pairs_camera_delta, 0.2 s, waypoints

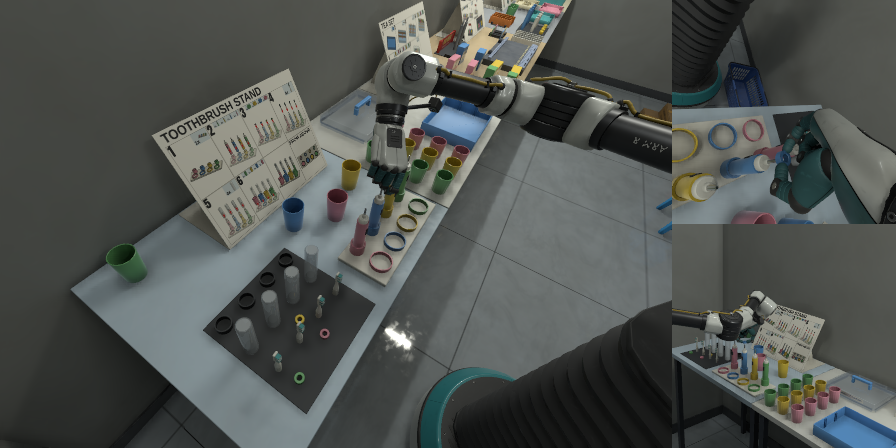R 103 -84 708, -25 65 72, 16 76 -63, 6, tips 17 32 107, 18 61 108, 6 45 65, -10 42 57, -22 41 52. Base. Camera 643, 8 -65 -76

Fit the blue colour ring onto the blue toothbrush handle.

position x=+0 y=+3 z=+3 grip=-6 thumb thumb_x=+0 thumb_y=+3 thumb_z=-2 index index_x=+1 index_y=-5 index_z=-2 middle middle_x=+0 middle_y=+0 middle_z=+0 ring ring_x=+0 ring_y=-1 ring_z=+1 little little_x=+1 little_y=-1 little_z=+1 | base forward=+0 left=+0 turn_left=+0.0
